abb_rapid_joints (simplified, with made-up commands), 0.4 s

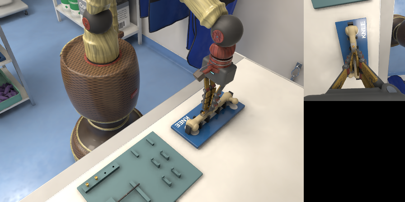R joints 17 17 21 79 0 62 -85, 631 -188 78, 1 -1 -100, -92 39 -1, 7. Torso joints 46. Base. Camera 757 -825 730, -34 61 -72, 88 48 0
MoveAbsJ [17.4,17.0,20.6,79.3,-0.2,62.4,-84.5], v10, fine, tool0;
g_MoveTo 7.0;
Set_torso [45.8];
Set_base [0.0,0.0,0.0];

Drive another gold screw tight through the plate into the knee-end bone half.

MoveAbsJ [17.6,17.7,20.5,78.4,-0.1,62.8,-28.6], v20, fine, tool0;
g_MoveTo 0.0;
Set_base [-0.2,0.0,0.0];
